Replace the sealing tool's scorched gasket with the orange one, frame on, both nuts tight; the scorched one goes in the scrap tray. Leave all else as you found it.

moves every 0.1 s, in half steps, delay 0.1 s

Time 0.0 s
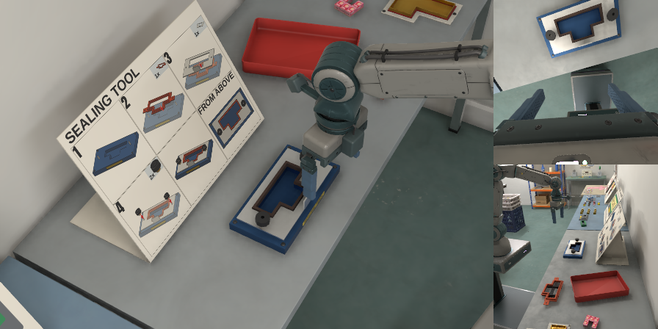C550 R529753455499600501565500576110e609676424

hold
B505500502
B518500507
B534500514
B546501520
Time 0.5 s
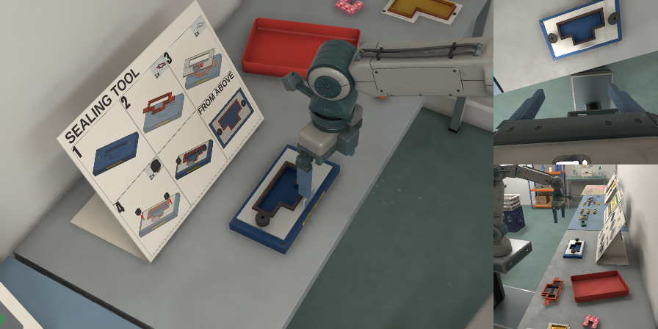C550 R523753457499600501563500577110e604676428

B552501523
B550501522
B542501517
B527501512
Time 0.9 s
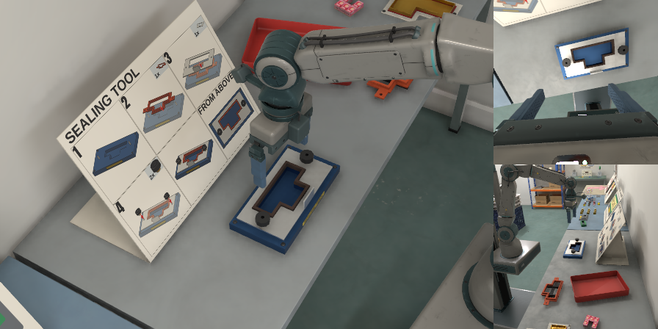C550 R504753463500600500558500581110e586676438

hold
hold
hold
hold
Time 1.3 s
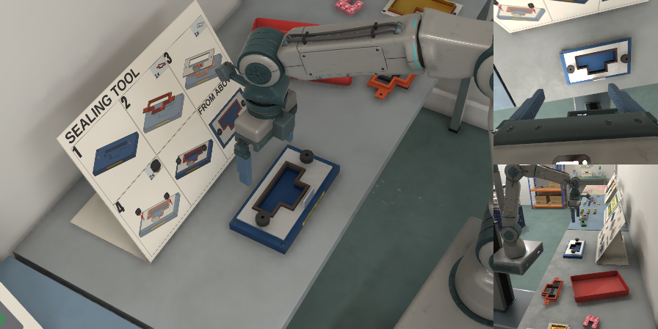C550 R502753463499600501558500582110e584676440

hold
hold
R499510496500526500491
R498522491500556500476
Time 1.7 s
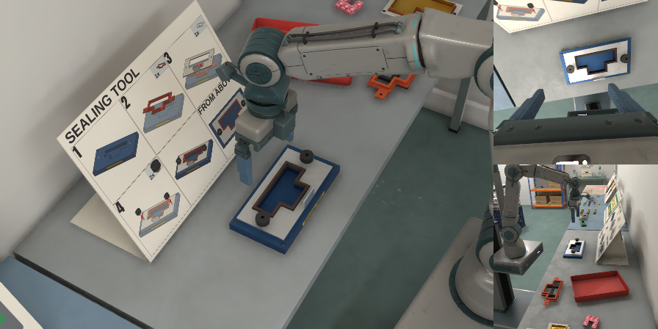C550 R502753463499600501563500577102e584676440

R497532490500582500500
R497536487500598500485
R496540485500606500500
R496540485500610500484
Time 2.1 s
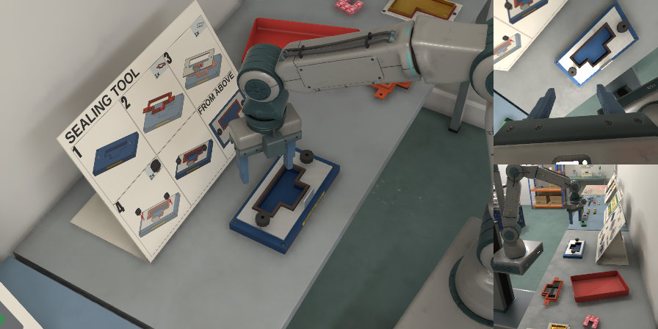C550 R501761460500600501598500521071e582676439

R498542484500610500500
R498540484500610500490
R498540484500610500500
R496540485500610500500
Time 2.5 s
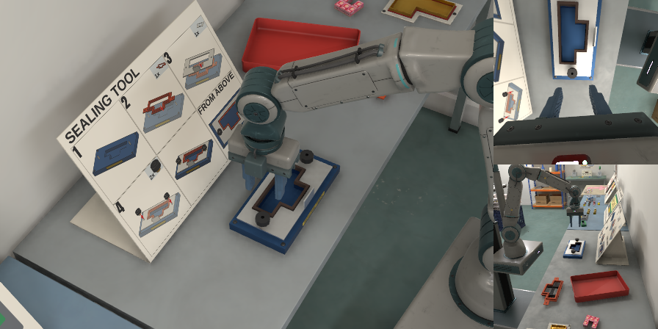C550 R500770457500600500583500444045e579677438

R496540485500608500500
R496538485500602500500
R499532488500582500500
R499522493500560500500
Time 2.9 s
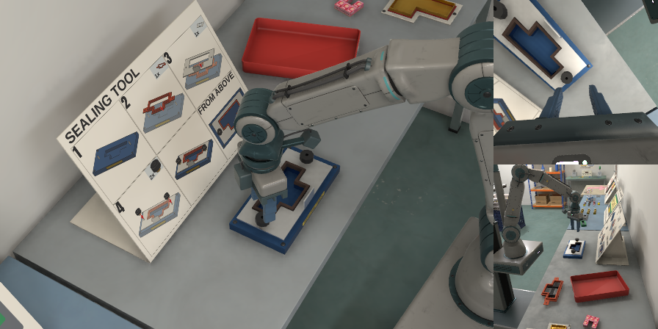C550 R500778454500600500526500404045e575678437

R499510496500532500500
hold
hold
hold
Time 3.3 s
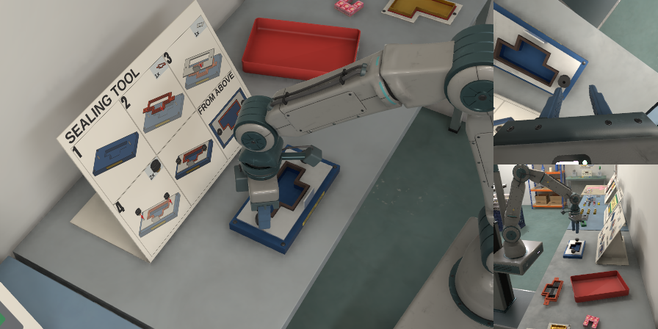C550 R499779454500600500512500401045e574678437

R500514516
R498530530
R498544532
R499548524
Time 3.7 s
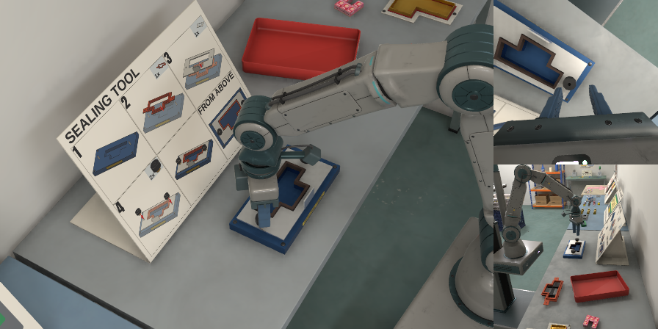C550 R499783458500600500512500401045e572679438

R500546513
R499536506
R500520500
hold
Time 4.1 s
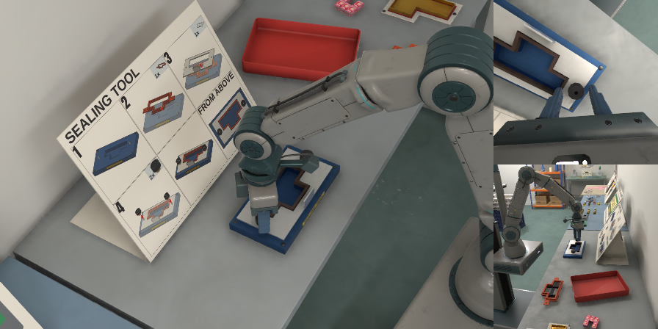C550 R499792460500600500513500401045e566682440

hold
R500500500501500502467
hold
hold
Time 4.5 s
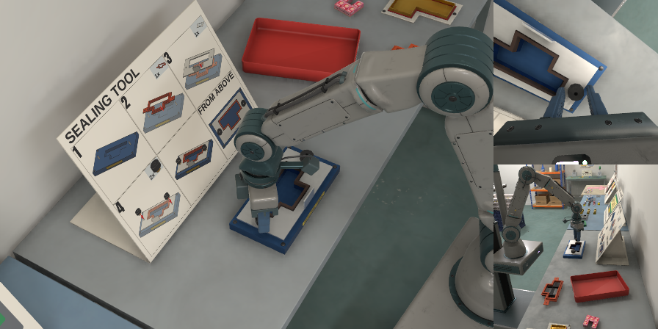C550 R499792460500600500513500401027e566682439

hold
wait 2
R500500500500454500500
R500500500500406500500
R500500500500384500500
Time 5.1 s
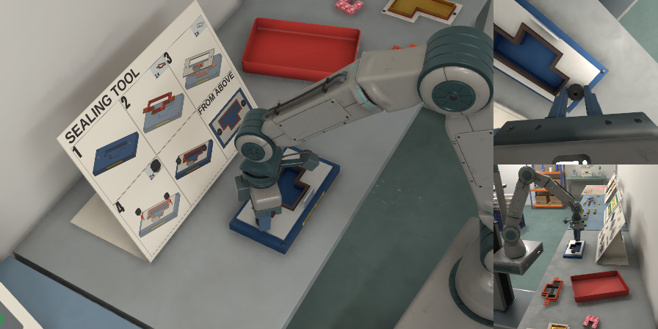C550 R499792460500600500544500410027e567681441

R500500500500384500500
R500500500498384501500
R500500500498382501500
R500498500498382501500
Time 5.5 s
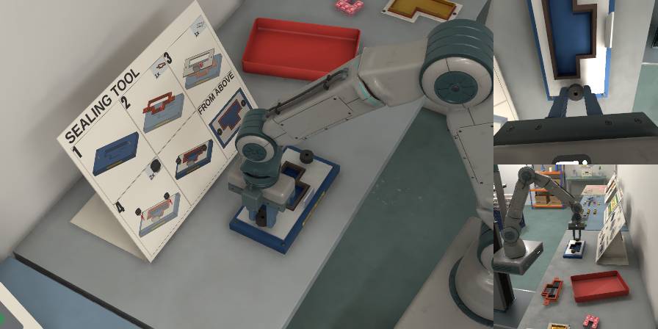C550 R499792460500600500596500474027e568681444

R500498500498384501500
R500498500498384501500
R500498500497384500500
R500498500497384500500
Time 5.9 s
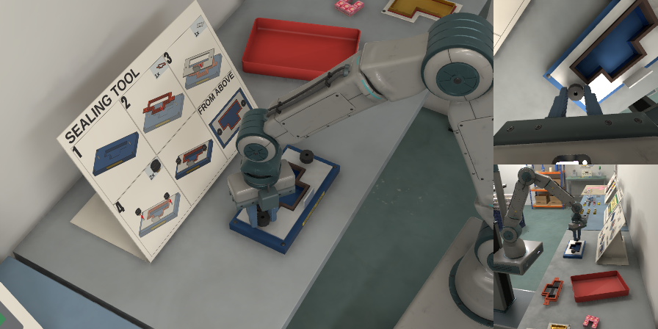C550 R499792460500600500583500555027e568682448

R500498500498382501500
R500498500498382501500
R500498500498384501500
R500498500498384501500
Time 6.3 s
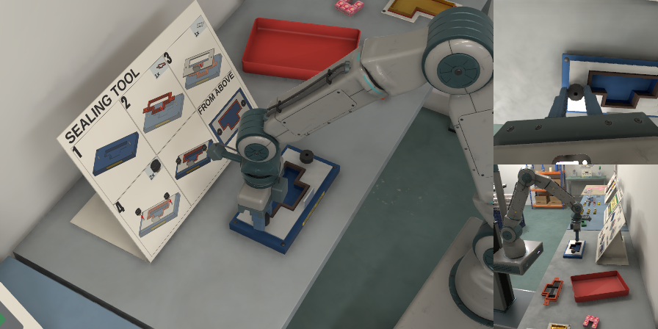C550 R499792460500600501513499599027e569682452

R500498500497384502500e506504531
R500498500496384501500
R500498500497384500500
R500498500497382500500
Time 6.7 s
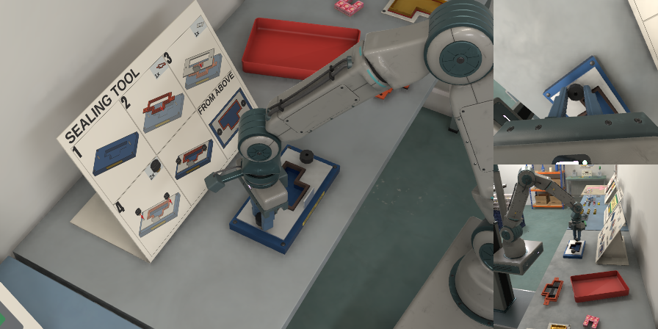C550 R499792460500600501434499575027e570683457

R500496500497382500500
R500496500498384501500
R500496500498384501500
R500496500498384501500
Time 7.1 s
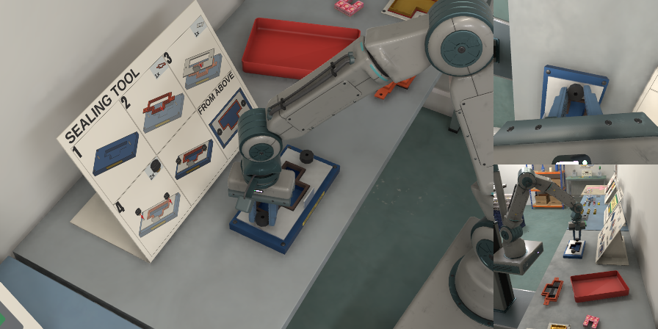C550 R499792460500600501400500500027e571684463

R500496500498384501500
R500496500498384501500
R500496500498400501514
R500496500498480501510
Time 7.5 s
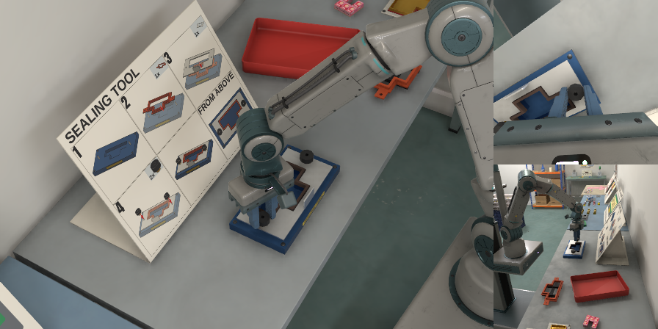C550 R499792460500600501431501428032e572687471

R500496500497568500500
R500500497499614498500
R500502500502622499500e496490465
R502502499502622499500
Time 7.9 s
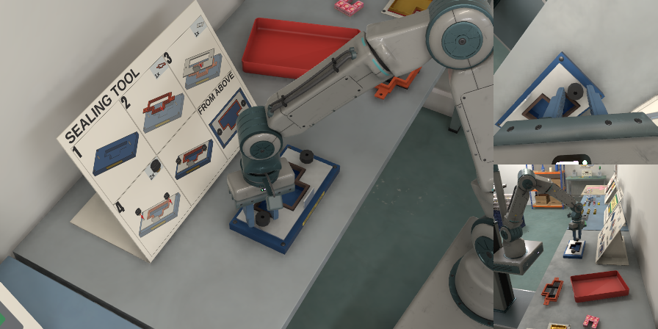C550 R499792460500600500401500484037e572685465

R500500500500624500500
R500500500500624500500
R500500500500622497500
R500500500500622497500
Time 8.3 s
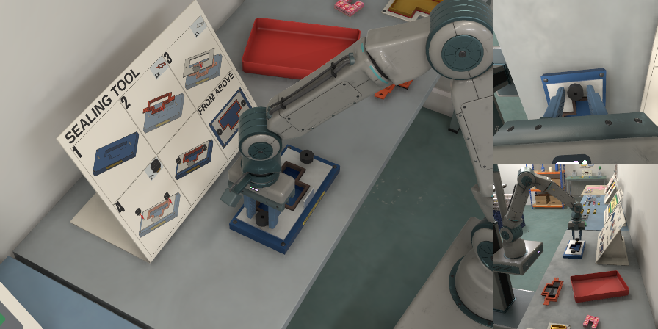C550 R499792460500600500426500568037e570683458

R500500500500622500500
R502500499500622500500
R500500500502624499500
R500500500502624499500
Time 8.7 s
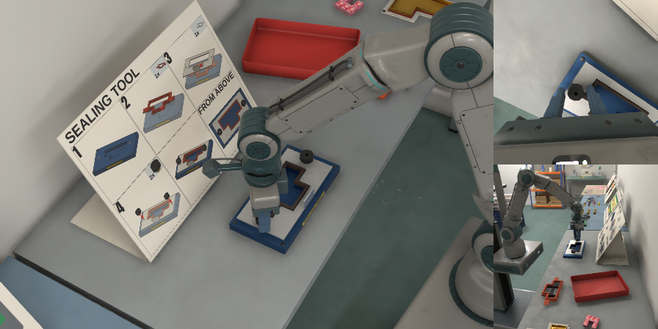C550 R499792460500600500507500600037e569682452

R500500500502622499500
R501500502500622500500
R500500500500622500500
R502500499500622500500
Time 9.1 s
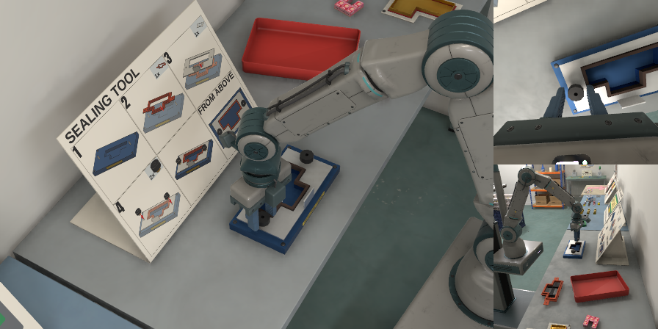C550 R499792460500600500582500557037e569682448

R500500500502622499500
R498500501502624499500
R500500500500624500500e497500490
R500500500500622500500
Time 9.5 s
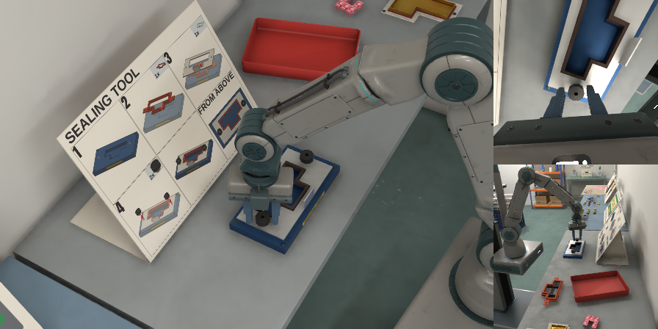C550 R499792460500600500596500471037e567682444

R501500502500622500500
R499500498502622499500
R500498500502616499500
R500498500500574500500
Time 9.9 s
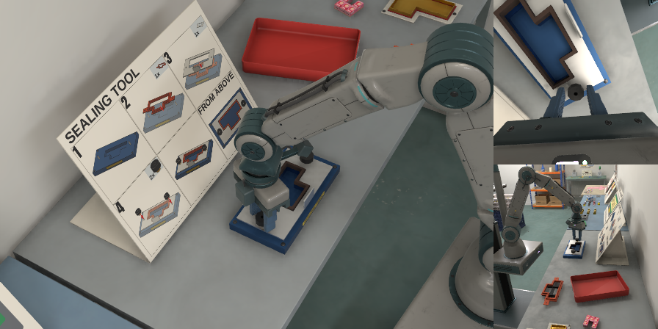C550 R499792460500600500539500408037e566682440

R500500500500528500500
hold
hold
R501500502500450500484
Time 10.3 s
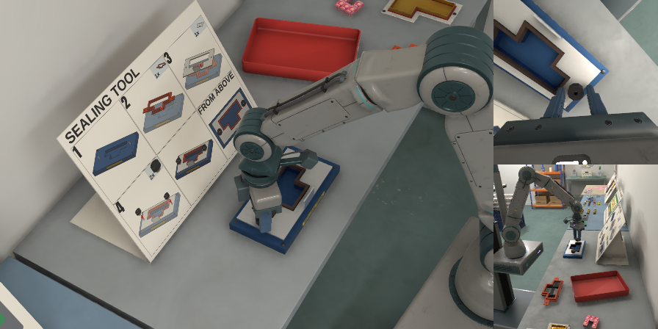C550 R499792460500600500527500404037e566682440

R501500502498400501500
R500500500498378501500
R500500500498376501500
R500500500498376501500
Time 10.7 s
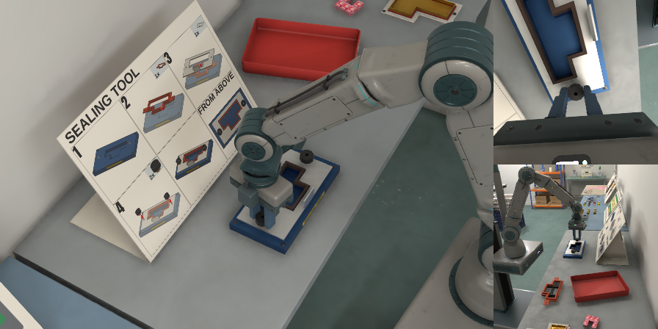C550 R499792460500600500588500452027e567682443

R500500500498376501500
R500500500498378501500
R500500500498378501500
R500500500498376501500
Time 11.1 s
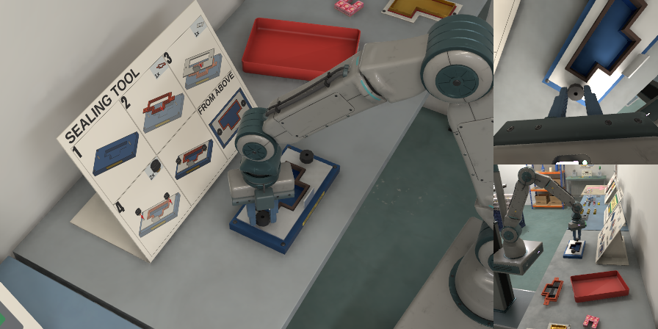C550 R499792460500600500596500528027e568682446

R498500501498376501500
R498500501498378501500
R498500501497378502500
R498498501497376502500
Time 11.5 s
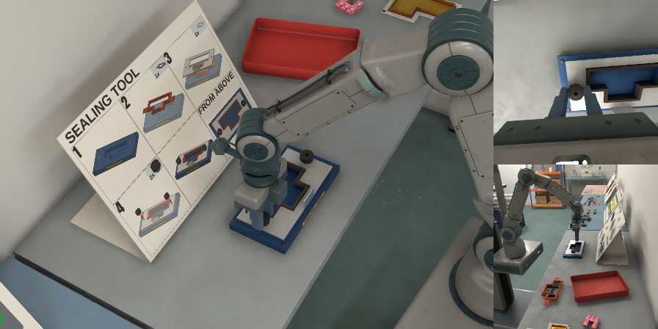C550 R499792460501600500527500596027e569682451

R498498501497376502500e508504529
R500498500498378501500
R499498498498378501500
R499498498498378501500
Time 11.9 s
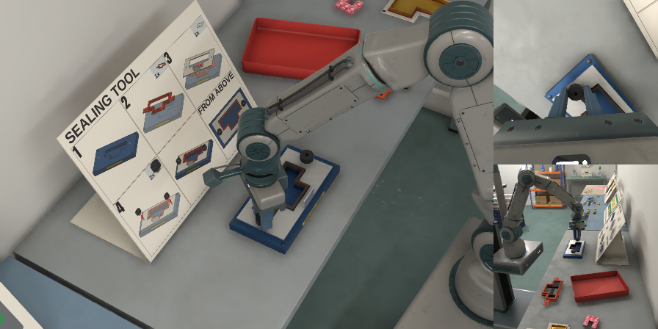C550 R499792460501600501442500581027e570683456

R499498498497376502500
R500498500497376502500
R500498500498378501500
R500498500498378501500
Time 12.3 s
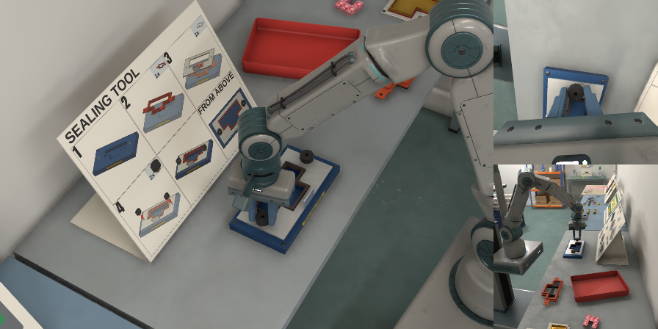C550 R499792460500600500401500516027e571684461

R500498500498376501500e508514545
R500498500498376501500
R500498500500394503515
R500498500498478501510
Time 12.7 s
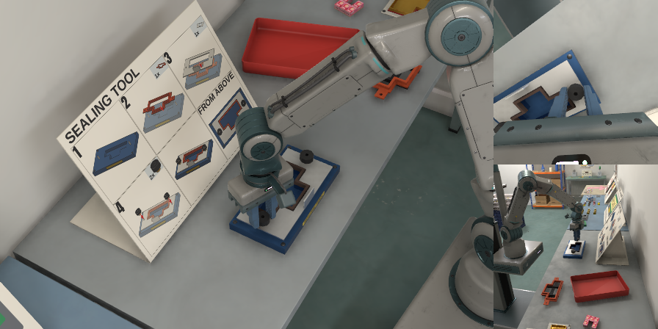C550 R499792460501600501425501433027e572687470

R500498500498568501500
R499500498500614500500
R502500499500622500500
R500502500499622498500
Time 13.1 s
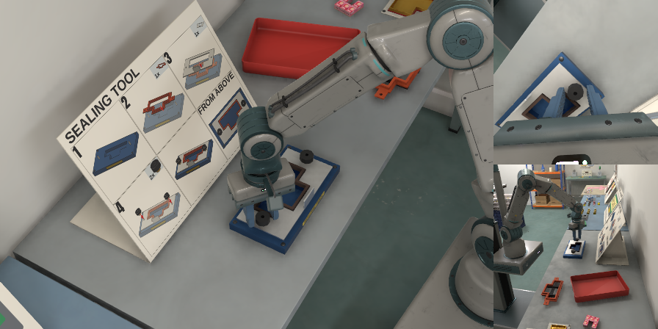C550 R499792460500600500401500484037e572685464

R500500500500622497500
R500500500500624497500
R500500500502624499500
R500500500502622499500
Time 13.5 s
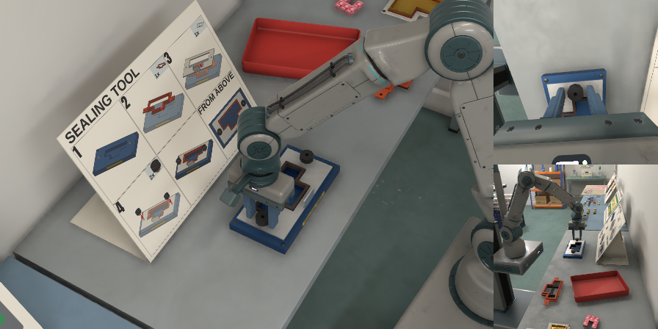C550 R499792460500600500419500559037e571683459

R500500500502622499500
R500500500500622500500
R500500500500622500500
R500500500500622497500
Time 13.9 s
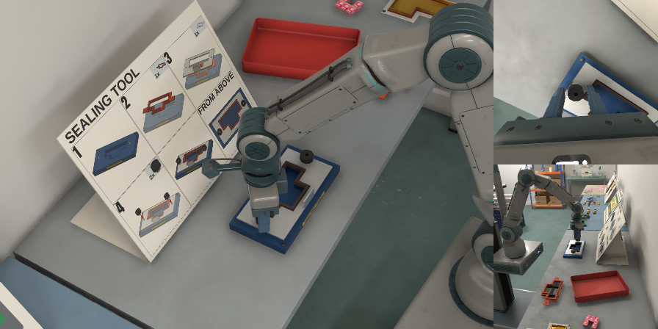C550 R499792460500600500495500600037e570682453

R500500500500624497500
R501500502502624499500e497498487
R503500500502622499500
R500500500500622500500
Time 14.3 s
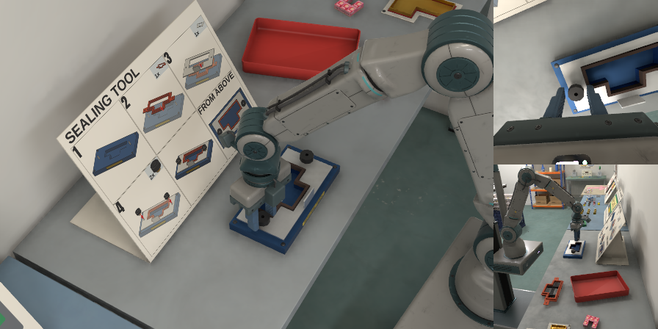C550 R499792460500600500582500557037e568682448

R499500498500622500500
R500500500502622499500
R501500502502624499500
R500500500502624499500
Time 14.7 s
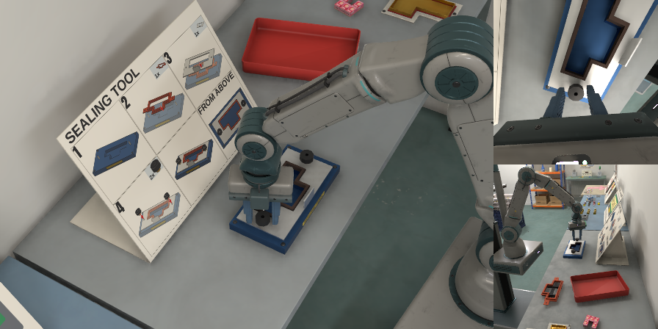C550 R499792460500600500596500471037e567681444

R500500500500622500500
R500500500502622499500
R500500500502614499500
R500500500503574500500
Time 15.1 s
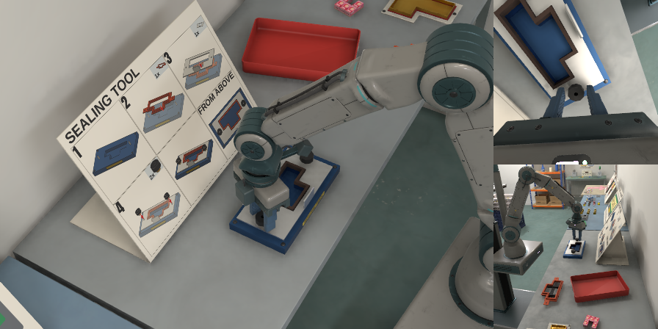C550 R499792460500600500540500408037e566682440

R500500500501528502500
hold
hold
R500500500500450500484
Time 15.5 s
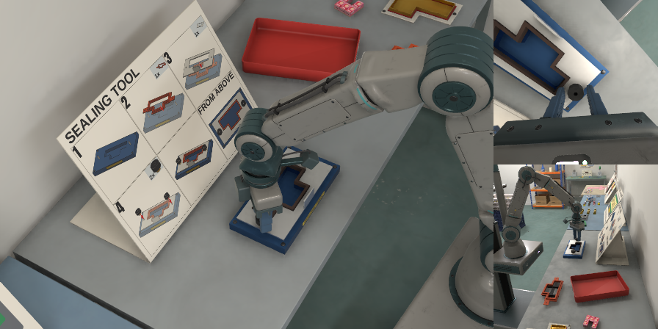C550 R499792460500600500528500404037e566681439

R500500500500400500500
R501498502500378500500
R501498502498378501500
R501498502497378500500
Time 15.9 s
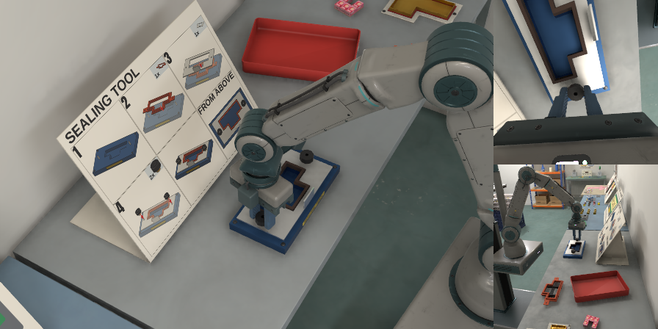C550 R499792460499600500588501452027e567681443

R500498500500376500500
R500498500500376500500
R498498501498378501500
R498498501498378501500
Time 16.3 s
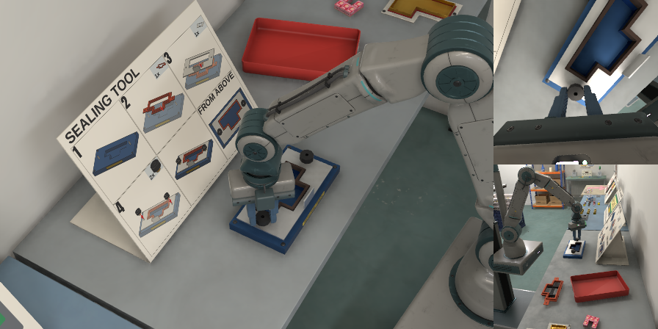C550 R499792460500600500596500529027e568681445

R498498501498376501500e507502528
R498498501498376501500
R498498501498378501500
R498498501498378501500
